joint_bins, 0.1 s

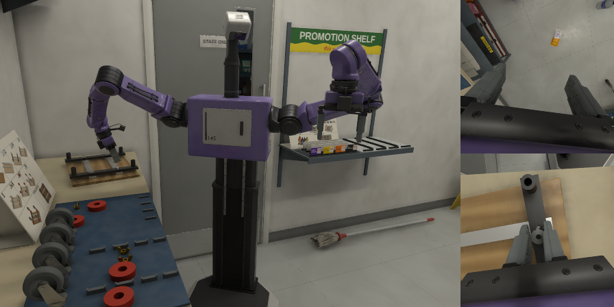R joints 128 32 -84 117 62 -65 -59, 15 -571 90, -23 25 -94, 75 67 0, 22. L joints 151 68 55 98 58 142 151, 437 392 357, 0 0 -100, 0 100 0, 94. Torso joints 779. Base. Camera 1355 276 550, -94 -20 -27, -21 98 2

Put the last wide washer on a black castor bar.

128 130 130 128 128 131 127 55 128 128 128 128 128 128 128 255 128 128 128 128
